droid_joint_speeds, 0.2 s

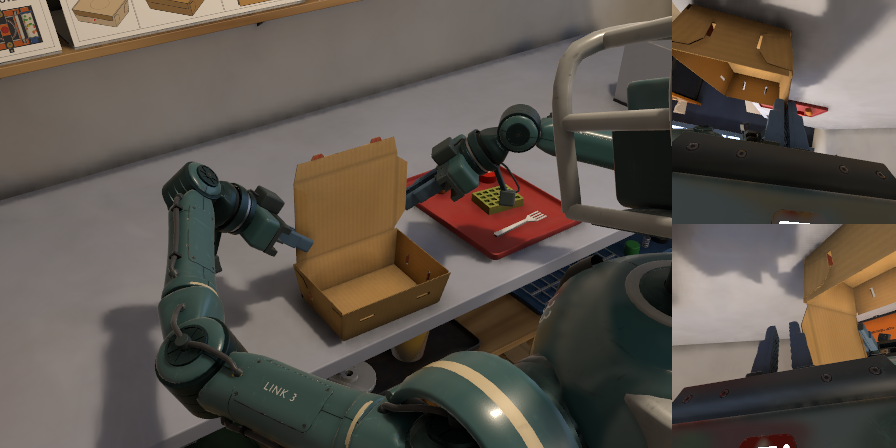R joints 75 52 -72 93 90 -48 -11, 602 -171 102, 51 56 -65, -73 68 1, 15. L joints 77 20 -63 53 113 -80 -67, 598 37 99, -8 -76 -64, 100 -9 -2, 3. Torso joints 258. Base. Camera -258 570 789, 69 -48 -55, -57 -82 0

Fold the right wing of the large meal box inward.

[-0.03, 0.10, -0.01, 0.27, -0.10, 0.01, 0.17, 0.86, 0.00, 0.00, 0.00, -0.02, 0.00, -0.01, -0.01, 1.00, 0.000, 0.000, 0.000, 0.00]
